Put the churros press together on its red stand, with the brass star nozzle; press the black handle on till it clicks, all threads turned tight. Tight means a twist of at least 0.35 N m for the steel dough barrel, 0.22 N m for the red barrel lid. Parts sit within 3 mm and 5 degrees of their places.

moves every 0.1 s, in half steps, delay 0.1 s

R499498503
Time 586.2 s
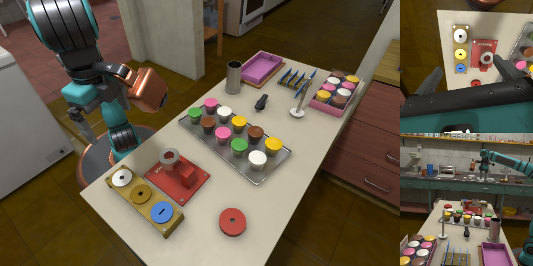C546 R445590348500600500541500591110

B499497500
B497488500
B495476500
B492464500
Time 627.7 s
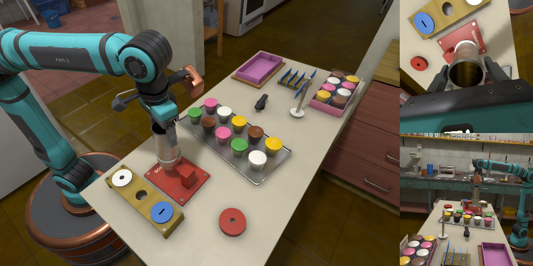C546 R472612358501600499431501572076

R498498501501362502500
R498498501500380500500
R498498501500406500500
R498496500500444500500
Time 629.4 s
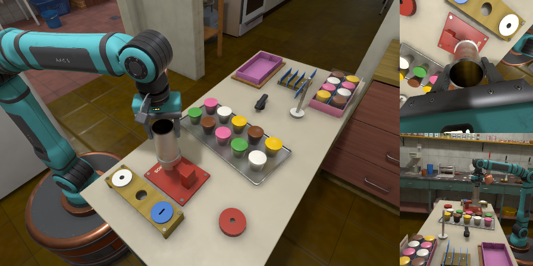C546 R472612358500600500400500501064

R498498500500630500500
R498498501500638500500
R498498501500640500500
R497498500500642500500
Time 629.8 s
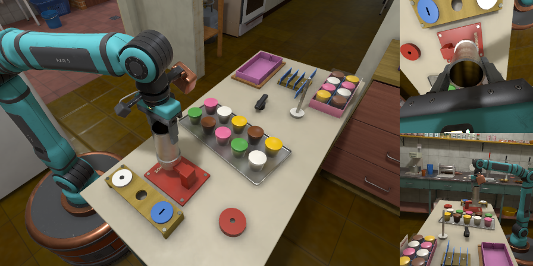C546 R472612358500600500428500570064

R497498500500642500500
R497498501500642500500
R498498501500642500500
R496498500500642500500
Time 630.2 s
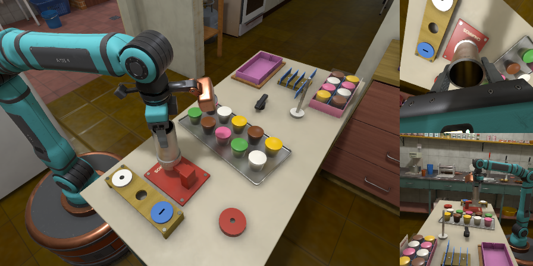C546 R472612358500600500493500600064

R496498501500640500500
R496498501500640500500
R497498502500640500500
R496498501499642501500
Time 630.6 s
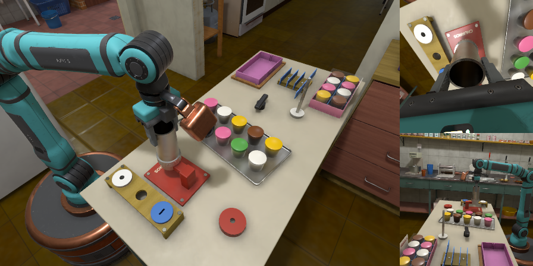C546 R472612358500600500576500565064

R497498501499642502500
R497498501499642502500
R498498502500642502500
R498498502500642502500
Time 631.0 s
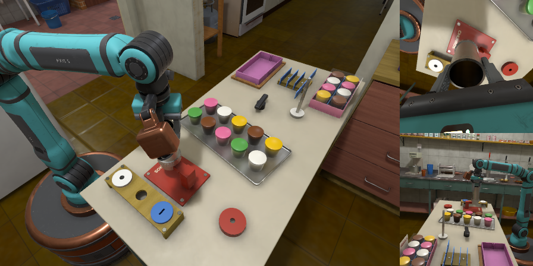C546 R472612358500600500599500487064

R498498500500626502500
R498498501501602502507
R497498500500578500500
R497498500500558500506
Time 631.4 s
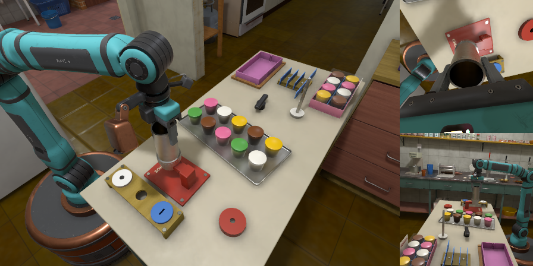C546 R472612358500600500568500427064

R497498500499536502500
R497498500499520502500
hold
hold
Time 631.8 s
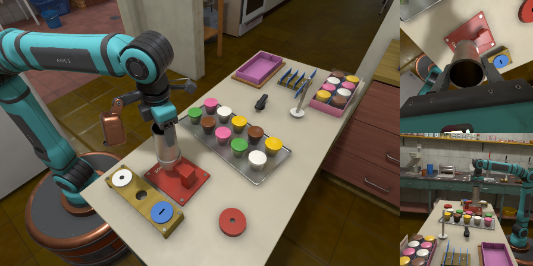C546 R472612358500600500552500415064

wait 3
R497498501500502500505
hold
R497498501500520500500
R497498501501554498500
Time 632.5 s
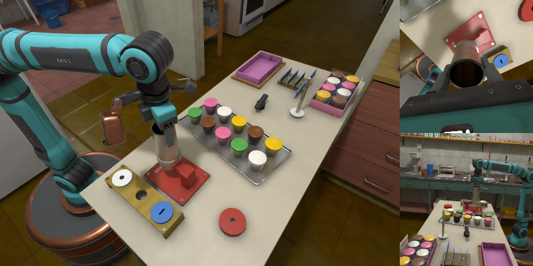C546 R472612358500600500551500414064

R497498501501578498500
R497498501502582501500
R499498502502568501500
R500498502500554500500
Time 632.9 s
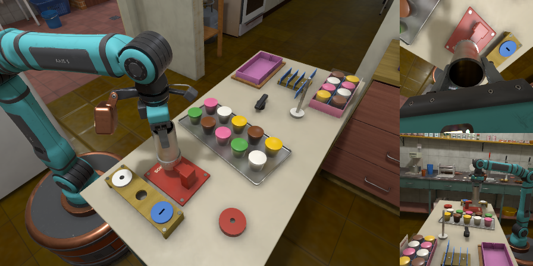C546 R472612358500600500516500401064

R498498502500540500500
R498498502502524500500
hold
hold
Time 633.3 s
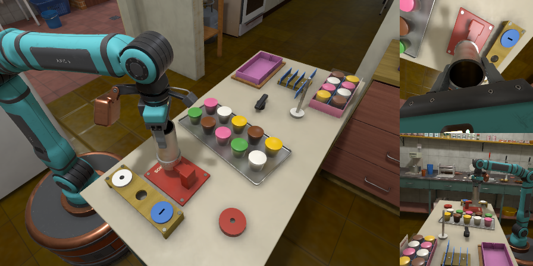C546 R472612358500600500495500400064

hold
R498498500500500500500
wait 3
R498498500500464500512
R496498500500426500500
R496498500500388500500
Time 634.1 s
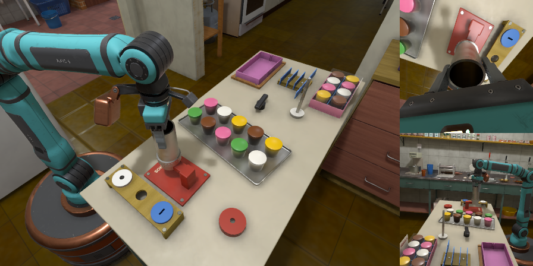C546 R472612358500600500498500400076

R498498502500370500500
R498498501500362500500
R499498502500360500500
R497496500500368500500
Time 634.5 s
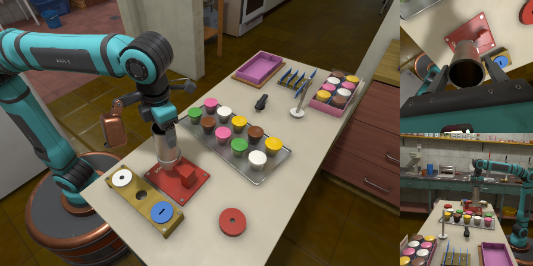C546 R472612358500600500563500422076

R497496500500382500500
R498498501500420500500
R498498501
hold
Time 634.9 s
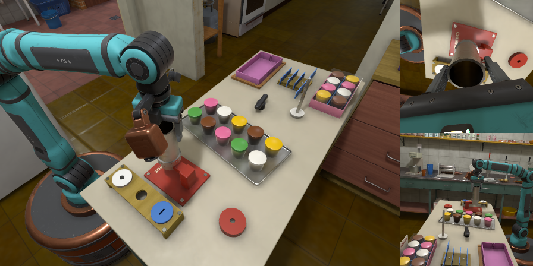C546 R472612358499600500598501482076

hold
hold
R498498500500500498482
hold
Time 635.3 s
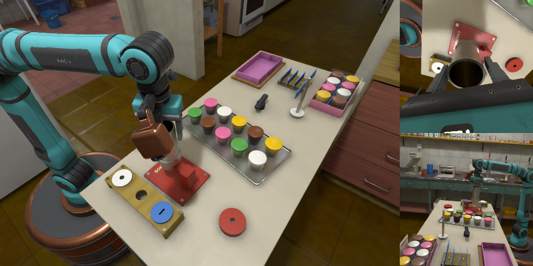C546 R472612358499600500599501487076

hold
R498498500500500500500
R498498500500504500500
R498498500500526500494
R498498500500550500500
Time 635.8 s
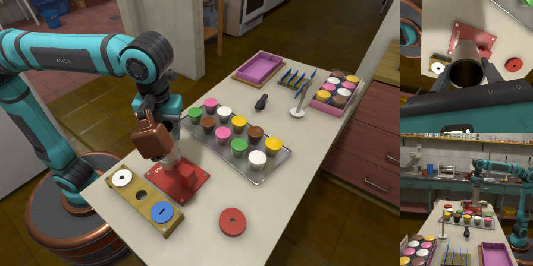C546 R472612358500600500599500487063

R498498502500566500500
R498498500500572500500
R498498501500562500500
R498498501500548500500
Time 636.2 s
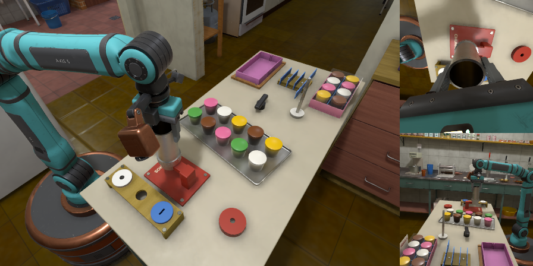C546 R472612358500600500591500459064

R498498501500530500500
hold
hold
hold
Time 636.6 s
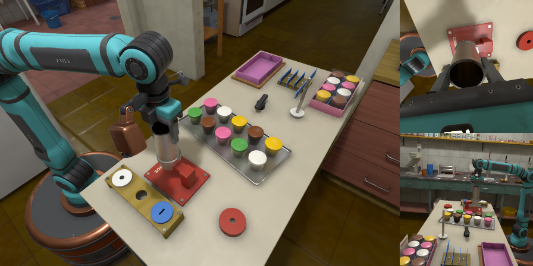C546 R473612358500600500582500443063

hold
R497498500500500500500
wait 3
R497498500500500500519
hold
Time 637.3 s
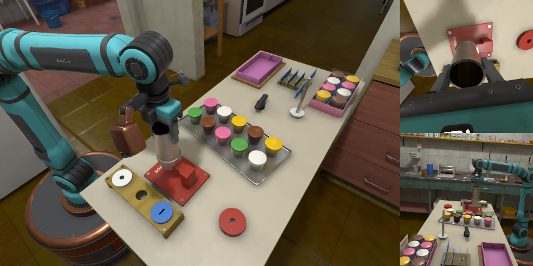C546 R472612358500600500582500443063

hold
hold
R498488501500502500500
R497466500500498500500
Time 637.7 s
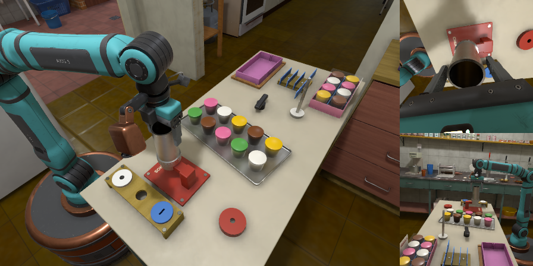C546 R472612358500600500582500443082

R498438501500488500500
R503410505500472500500
R521402517500458500500
R549414538500446500500
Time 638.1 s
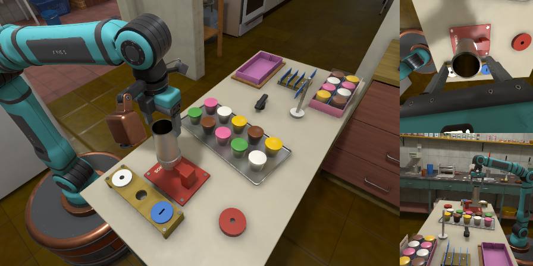C546 R473602358500600500587500450082

R579440560500436500500
R604470575500426500500
R615492585500418500500
R618510588500412500500
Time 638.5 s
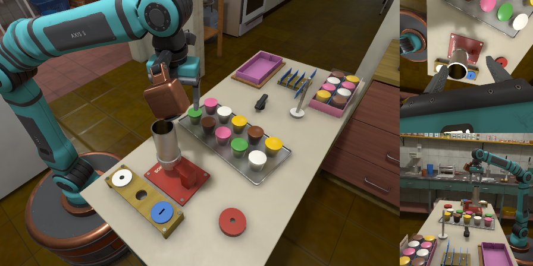C546 R486592368500600500599500486082

R617520587500410498500
R616526582494408498500
R613530579489410494500
R613532576483410488500
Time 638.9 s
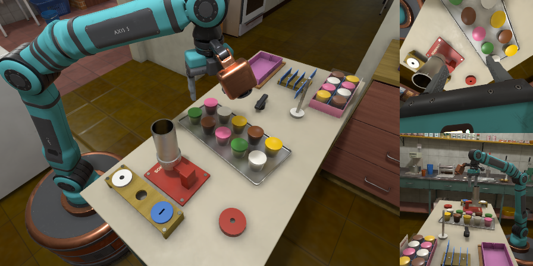C546 R506596382500600497593501538082

R613534573482412482500
R610534570480416476500
R609534568481420474500
R607534568482424468500
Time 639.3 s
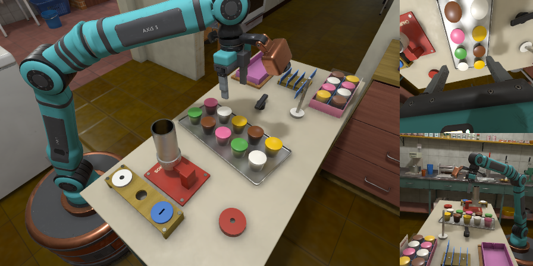C546 R526602394513599490562500578082

R610536570485426467500
R611536568487432464500
R610536570492436463500
R611536571495442462500
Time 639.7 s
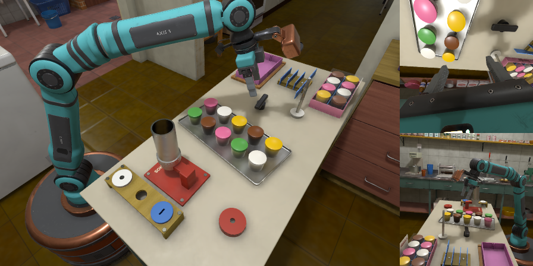C546 R544608406535593491524500597082

R612538573499450464500
R617542573501462466500
R612540566501474470500
R597532551502486476500
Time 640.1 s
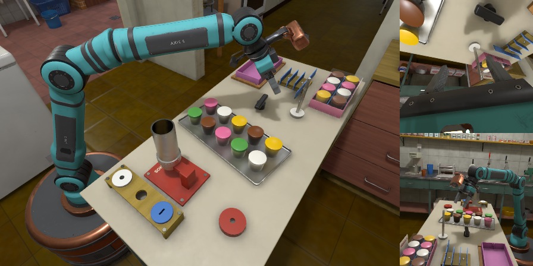C546 R564615418553585502496500600082

R569522534503494484500
R537510517
hold
R502496501
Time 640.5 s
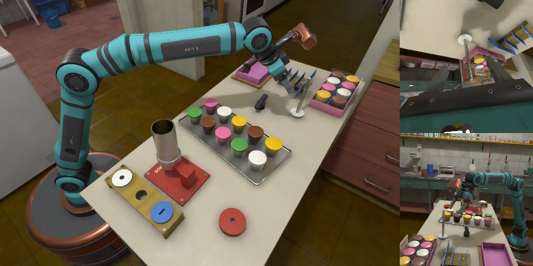C546 R575619424560580505492500600082

hold
hold
R515502499500500500460
R535506502500500500460
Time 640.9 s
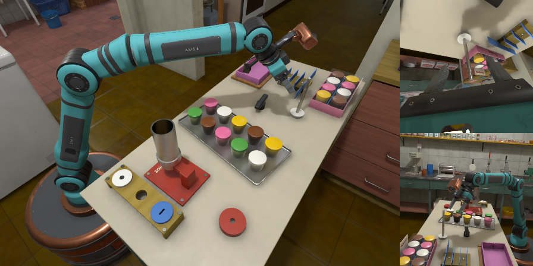C546 R576619424560580505492500600078

R566514505500500500473
R585518505
R583518504
R571514502
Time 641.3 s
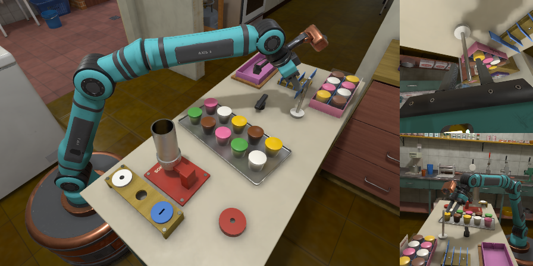C546 R587621425560580505492500600040

R552508502
R537504503
R521502501
hold
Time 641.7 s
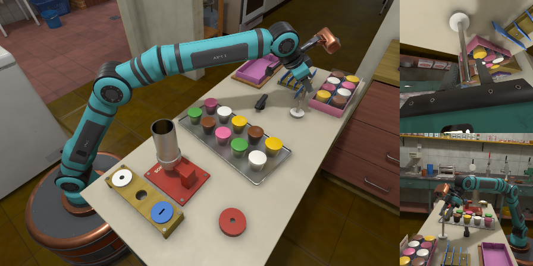C546 R597624426560580505492500600040

hold
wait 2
R498496499501500498460
hold
R496496499
